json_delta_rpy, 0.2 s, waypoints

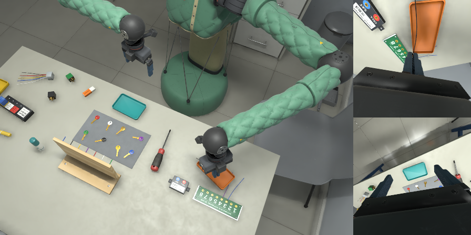R 634 97 208, 0 0 -100, 0 100 0, 110. L 786 592 96, 11 23 -97, -89 46 0, 3. Camera 1121 646 1108, -38 -28 -88, -60 80 1

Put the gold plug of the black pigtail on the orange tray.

{"right": {"position": {"x": 0.2, "y": 0.4, "z": -0.3}}, "left": {"position": {"x": -19.0, "y": 21.0, "z": -1.2}, "rotation": {"roll": 0.0, "pitch": 0.1, "yaw": 8.5}, "grip": 0.00}}
